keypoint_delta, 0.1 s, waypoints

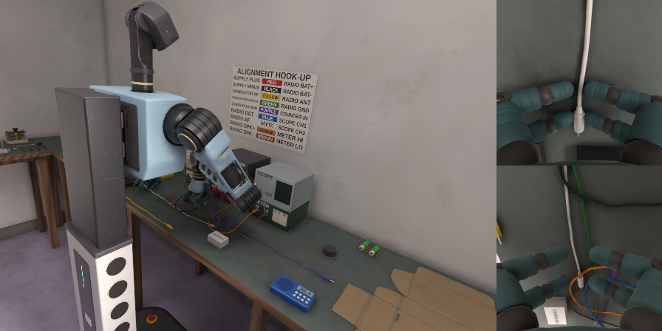R -160 564 1031, 0 100 -1, 63 0 78, 19, tips 19 -18 109, 19 18 109, -19 18 109, -19 -18 109. L -468 632 1282, 0 100 0, -61 1 -79, 10, tips 19 13 108, 19 -13 108, -19 -13 108, -19 13 108. Base. Camera 1403, 3 32 95, 100 -10 0

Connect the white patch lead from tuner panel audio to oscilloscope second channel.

R500500500499500501499500502t500499500i500501500m500501501r500500500 L500504501502501502496501494t500497501i500503501m500503501r500497501 B500500500
